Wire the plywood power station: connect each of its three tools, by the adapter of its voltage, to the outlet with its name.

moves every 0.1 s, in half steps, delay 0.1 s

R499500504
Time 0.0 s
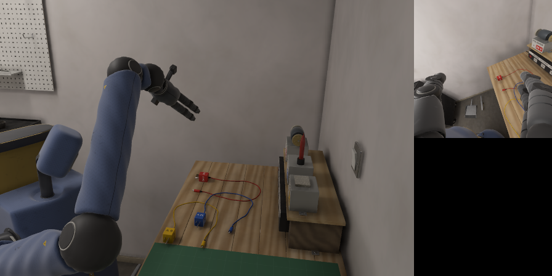C520 R472575563514547587585540465152t500408677i515590678m485590678e445609407

hold
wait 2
Re503500495
hold
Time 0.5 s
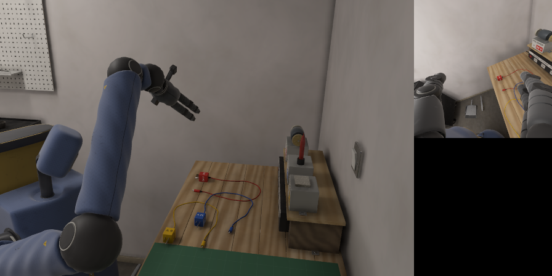C520 R472575563514547587585540465152t500408677i515590678m485590678e445609407

Re505500493
Re506500492
Re506498492
Re507500493
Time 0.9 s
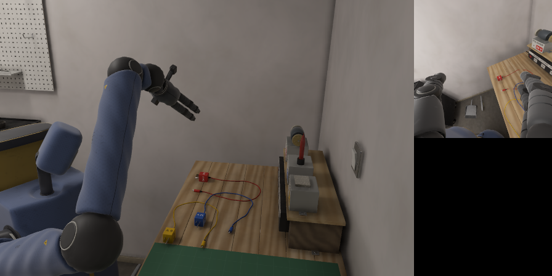C520 R472575563514546587585540465152t500408677i515590678m485590678e446608406

Re508498491
R501500503e507496490
Re507496490
Re508498491
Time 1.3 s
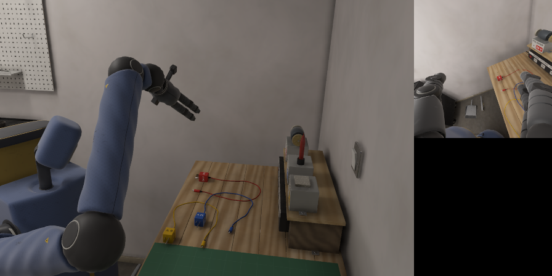C520 R472576563514547587585540465152t500408677i515590678m485590678e447606405

Re508496491
Re508496491
Re510494490
Re510494490
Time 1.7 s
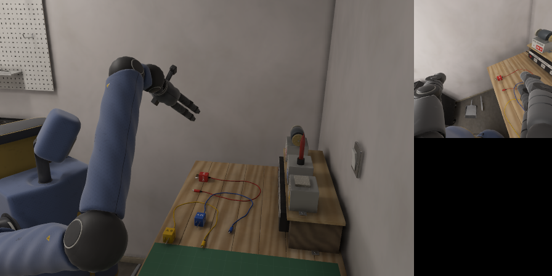C520 R472575563514546587585540465152t500408677i515590678m485590678e449605404

Re508494488
Re508494488
R498500503e508492488
Re508492488
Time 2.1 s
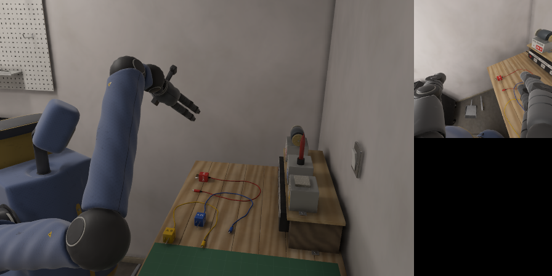C520 R472575563514546587585540465152t500408677i515590678m485590678e451602402

Re510492490
Re510492490
Re507492490
Re507492490
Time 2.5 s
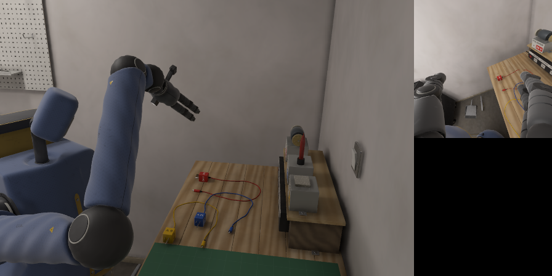C520 R472576563514546587585540465152t500408677i515590678m485590678e453600400

Re507492490
Re507490490
Re507492490
Re504492491
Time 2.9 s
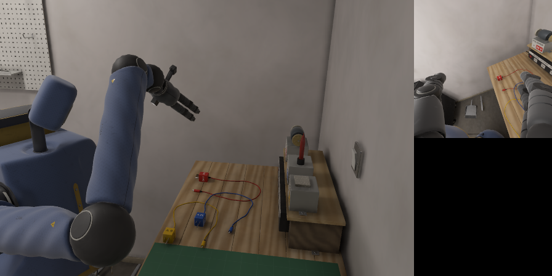C520 R472576563514546587585540465152t500408677i515590678m485590678e454598399

Re504492491
Re504492491
Re504492491
Re504494491
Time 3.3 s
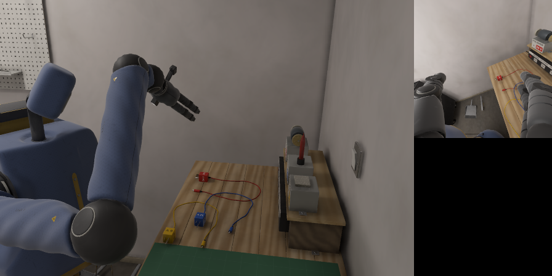C520 R472575563514546587585540465152t500408677i515590678m485590678e455595397

Re503492492
Re503492492
Re503492492
Re501492491
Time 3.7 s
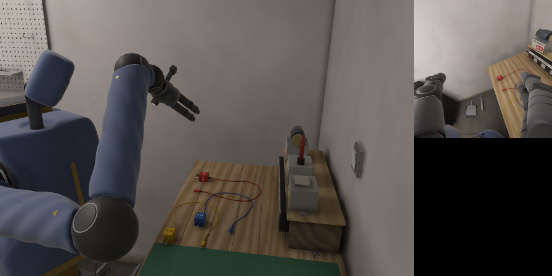C520 R472576563514546587585540465152t500408677i515590678m485590678e456593396

Re501492491
Re501492491
Re500492493
Re500492493
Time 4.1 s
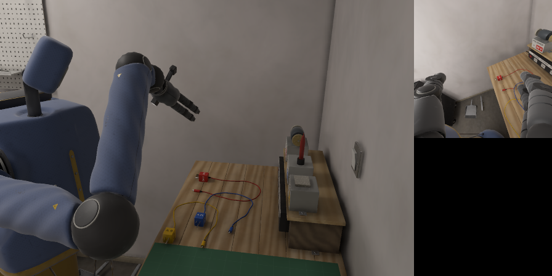C520 R472575563514546587585540465152t500408677i515590678m485590678e457590394

Re498492492
Re498494492
Re498494492
Re497496493
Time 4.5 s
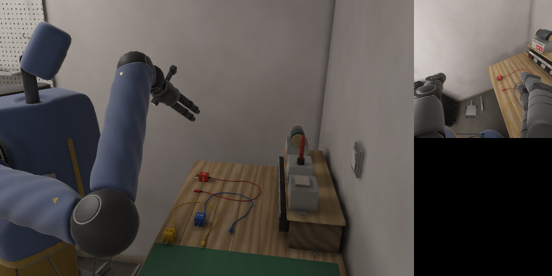C520 R472576563514546587585540465152t500408677i515590678m485590678e457588393

Re496496495
Re496496495
Re497494493
R499496504
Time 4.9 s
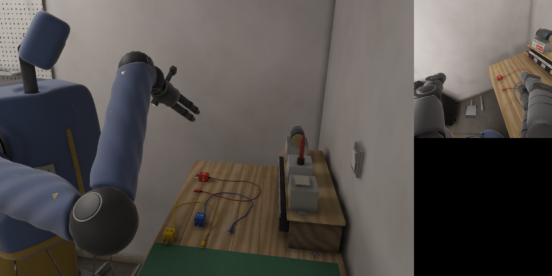C520 R472575563514546588585540465152t500408677i515590678m485590678e457586392

Re496498495
Re497496493
Re497494493
Re498502496
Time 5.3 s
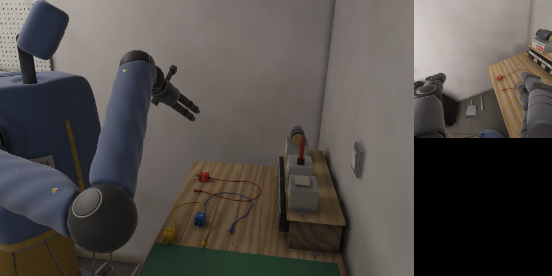C520 R472575563514546587585540465152t500408677i515590678m485590678e456585392

Re496500495
Re496498495
Re496500495
R498498503e496502495
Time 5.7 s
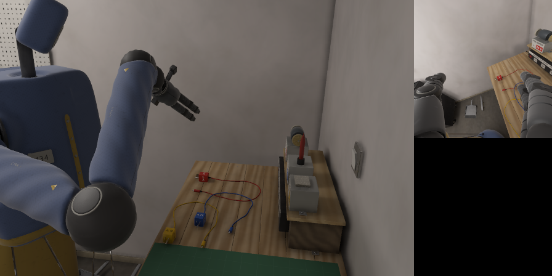C520 R472576563514547587585540465152t500408677i515590678m485590678e456584392

hold
Re498504499
hold
hold
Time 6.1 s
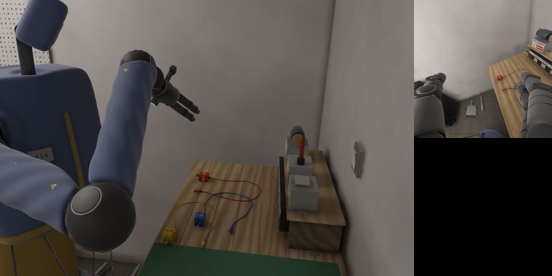C520 R472575563514547587585540465152t500408677i515590678m485590678e456584392

hold
hold
hold
B499502505
B498505515
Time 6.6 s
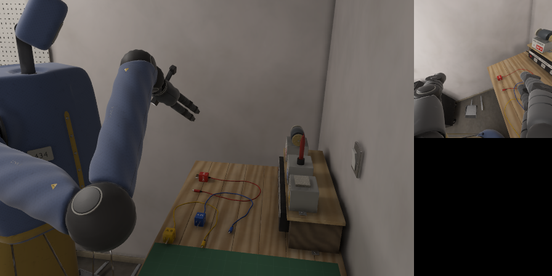C520 R472575563514547587585540465152t500408677i515590678m485590678e456584392

B497509525
B496513535
B494516544
B493519552
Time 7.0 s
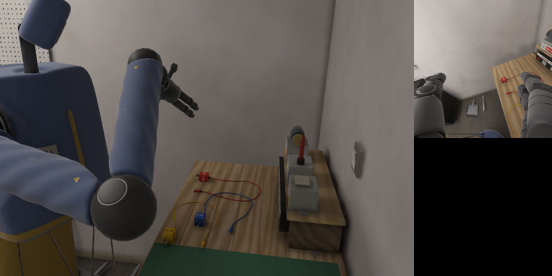C520 R470575577506547588587540473152t500408677i515590678m485590678e472584409

B492522560
B490524567
B489526572
B489527576
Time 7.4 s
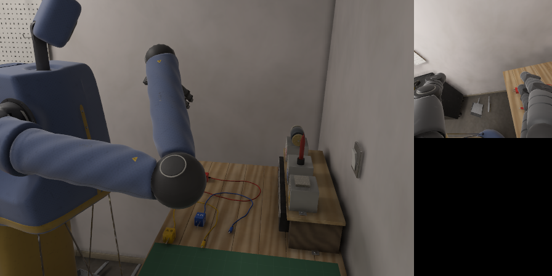C520 R462575606489547588591540490152t500408677i515590678m485590678e496584443

B489528578
B489528579
B489528579
B489528577
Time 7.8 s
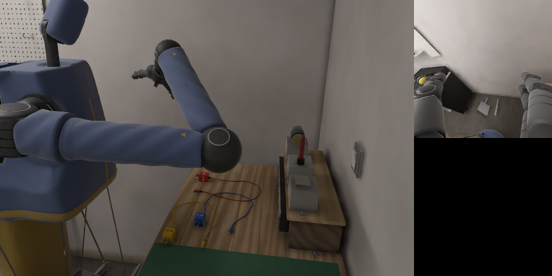C520 R443575640469547583591540511152t500408677i515590678m485590678e515584490

B489527574
B490525570
B491523564
B492521557
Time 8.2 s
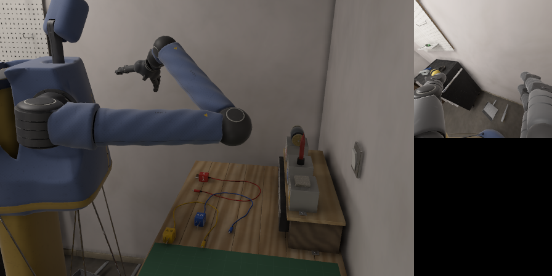C520 R422575665453547575587540529152t500408677i515590678m485590678e522584525

B493518549
B494514540
B496511530
B497508520
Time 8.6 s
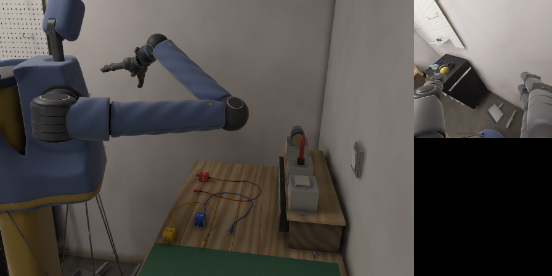C520 R401575681442547566581540543152t500408677i515590678m485590678e522584561

B499504509
hold
hold
hold
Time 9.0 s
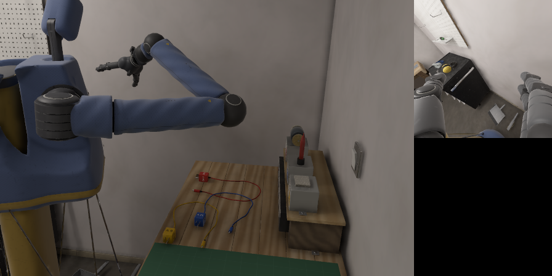C520 R398575684440547565580540545152t500408677i515590678m485590678e522584565

hold
hold
R509508497493504503500t500506500i500494500m500494500
R526518491485508507500t500512500i500488500m500488500
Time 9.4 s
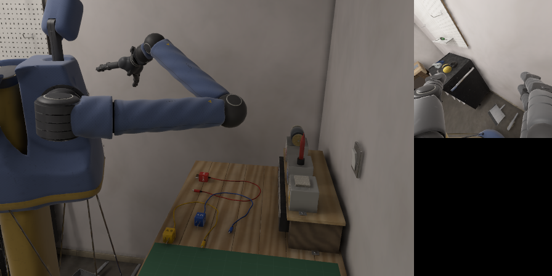C520 R398575683440547565580540545152t500408677i515590678m485590678e522584565

R543528484476512513500t500511500i500489500m500489500
R556534478470514516500t500510499i500490499m500490499
R563538476467516516500t500507499i500490499m500490499
R565542477466516518500t500506500i500489500m500489500
